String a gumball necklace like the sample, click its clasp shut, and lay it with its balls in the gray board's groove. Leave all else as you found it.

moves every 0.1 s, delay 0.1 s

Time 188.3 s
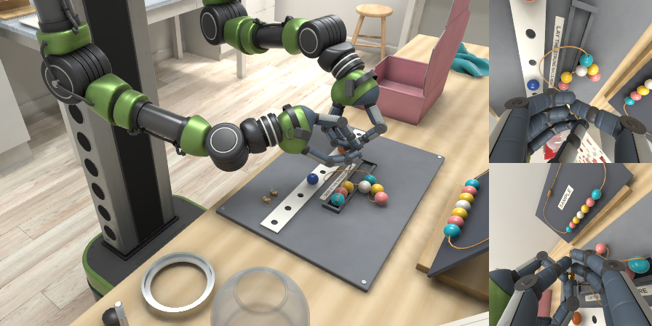C536 R551604403595529487468581451000t500493645i512508647m488507647e417580437 L553610410498586450586476455000t500508628i512497629m488491632e488579515

Li500503499m500507496
Lt500495497
Li500503499m500508496
hold
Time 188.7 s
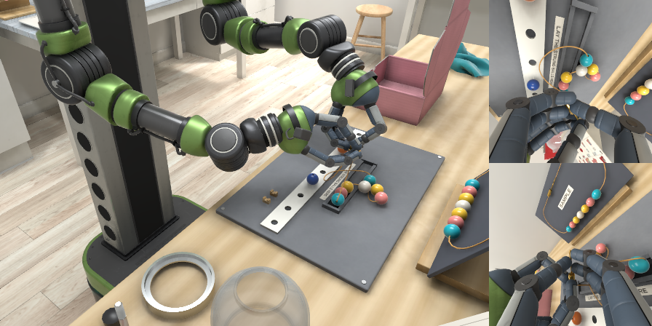C536 R551604403595529487468581451000t500493645i512508647m488507647e417580437 L553610410498586450586476455000t500507628i512499629m488491632e488579515

Lt500494496i500504498m500509495
hold
R499500501 Lt500492496m500510494
R499500502 Lt500492495i500504497
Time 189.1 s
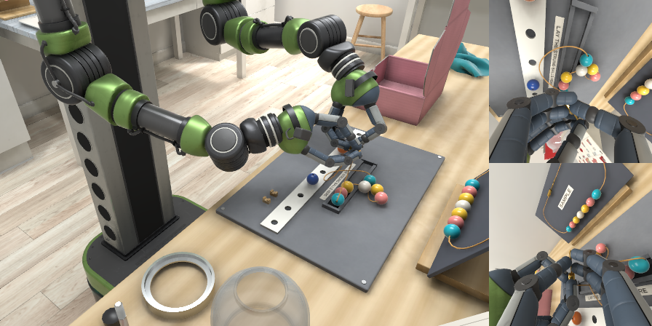C536 R551604403595529487468581451000t500493645i512508647m488507647e417580437 L553610410498586450586476455000t500507628i512500629m488491632e488579515

hold
R499500503 Lt500491495i500505497m500511493
R499501503
R499501503
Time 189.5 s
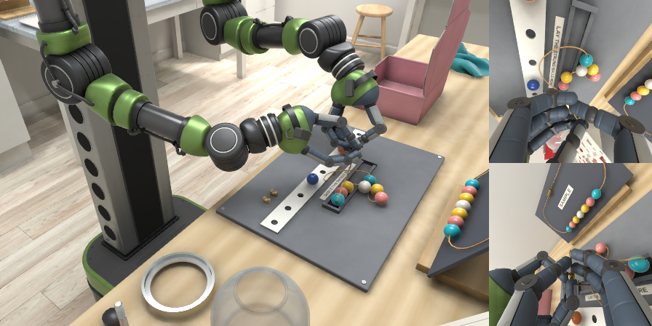C536 R551604403595529487468581451000t500493645i512508647m488507647e416580437 L553610410498586450586476455000t500507628i512500629m488491632e488579515

R499501504
hold
R499501504
Lm500513492
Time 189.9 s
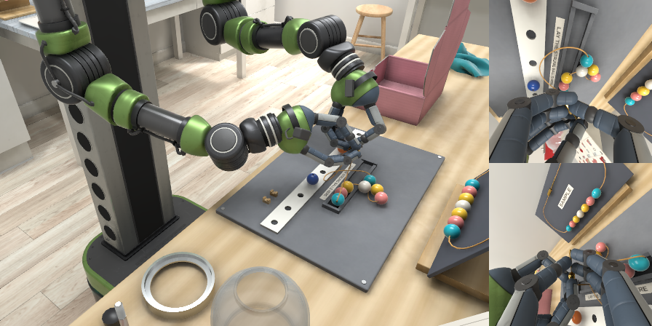C536 R550604403595529487468581451000t500493645i512508647m488507647e416580438 L553610410498586450586476455000t500506628i512500629m488491632e488579515

hold
R499501503
hold
hold
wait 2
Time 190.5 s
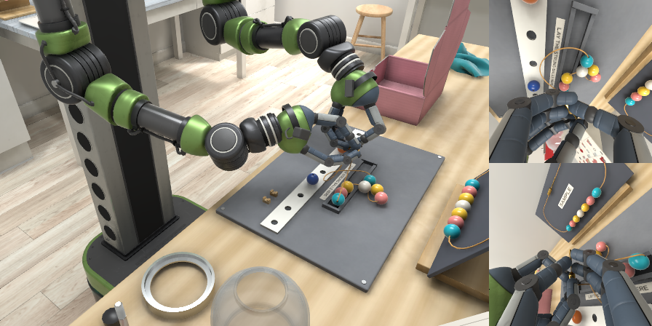C536 R551604404595529487468581451000t500493645i512508647m488507647e416580438 L553610411498586450586476455000t500506628i512500629m488491632e487579515

hold
hold
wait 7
R499501503
hold
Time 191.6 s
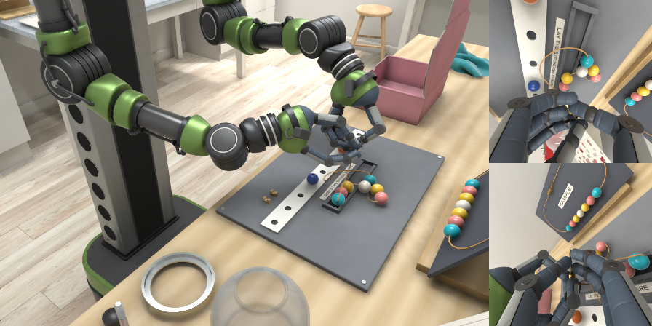C536 R550604404595529487468581451000t500493645i512508647m488507647e416580438 L553610411498586450586476455000t500506628i512500629m488491632e487579515

R499502504
R499502505
hold
R499502505
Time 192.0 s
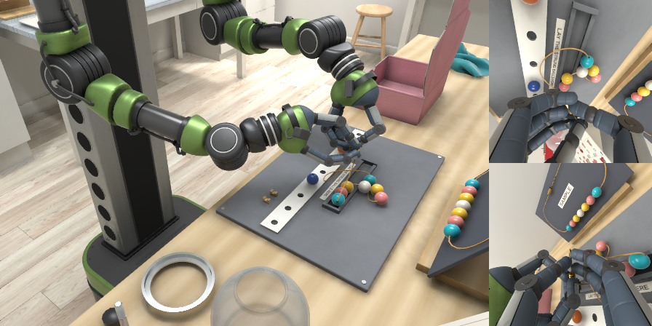C536 R551605404595529487468581451000t500494645i512508647m488507647e416580438 L553610411498587450586476455000t500506628i512500629m488490632e487579515

R499502505
R499503505
hold
R499503505
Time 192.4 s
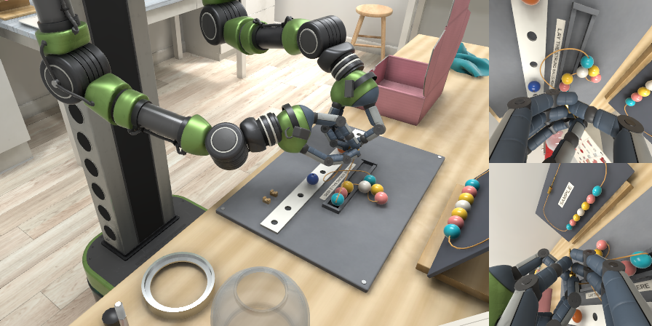C536 R551605405595529487468581451000t500494645i512508647m488508647e416580438 L553610411498587450586476455000t500506628i512500628m488490632e487579515

hold
hold
Lm500514491
hold
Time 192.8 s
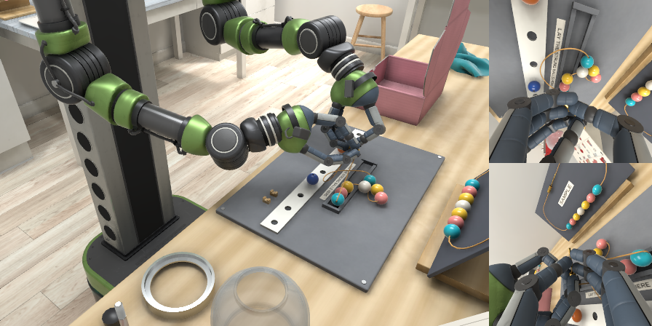C536 R551605405595529487468581451000t500494645i512508647m488508647e416580438 L553610411498587450586476455000t500506628i512500628m488490633e487579515

hold
hold
hold
hold
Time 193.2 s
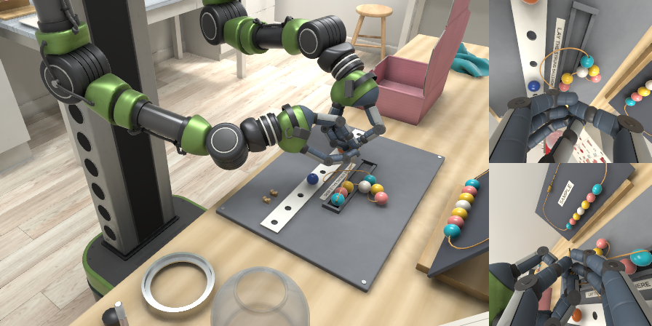C536 R551605406595529487468581451000t500494645i512508647m488508647e416580438 L553610411498587450586476454000t500506628i512500628m488490633e487579515

hold
hold
hold
hold
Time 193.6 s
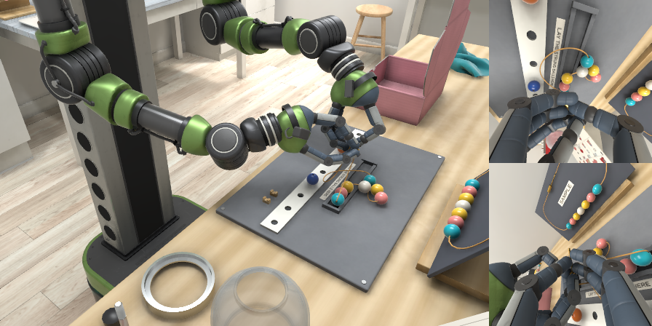C536 R551605406595529487468581451000t500494645i512508647m488508647e416580438 L553610411498587450586476454000t500506628i512500628m488490633e487579515

hold
hold
Lt500493496i500505498m500514490
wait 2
R498500501 Lt500491494
